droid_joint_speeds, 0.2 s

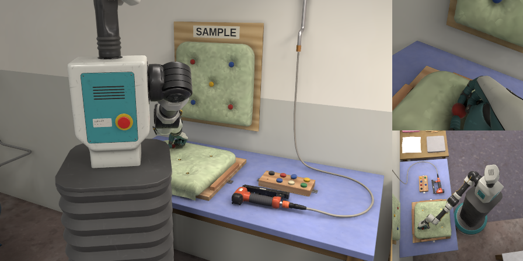R joints 51 -4 19 -23 -30 60, 702 -196 44, 20 28 -94, 81 -59 0, 11, tips 17 28 106, 18 65 107, 6 44 68, -10 41 60, -21 40 55. Torso joints 451. Base. Camera -1101 -129 749, 94 -10 -32, -11 -99 -1

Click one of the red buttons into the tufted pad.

[0.00, 0.00, 0.00, 0.00, 0.00, 0.00, 0.89, -0.002, -0.006, 0.004, 0.000, 0.010, 0.006, 0.000, 0.000, 0.000, 0.000, 0.000, 0.000, 0.000, 0.000, 0.000, 0.000, 0.000, 0.000, 0.00]
